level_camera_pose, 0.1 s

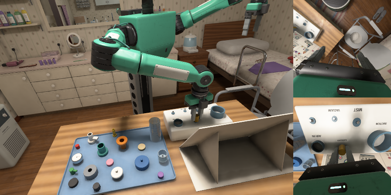R 196 473 555, 0 100 0, 95 0 30, 23. L 507 165 824, 0 100 0, 78 0 62, 110. Base. Camera 579, -4 53 85, 100 8 0
R549618389500600500595500530023 L627541456500600500578500562110 B500500500

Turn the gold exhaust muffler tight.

R549618389500600500598500479014
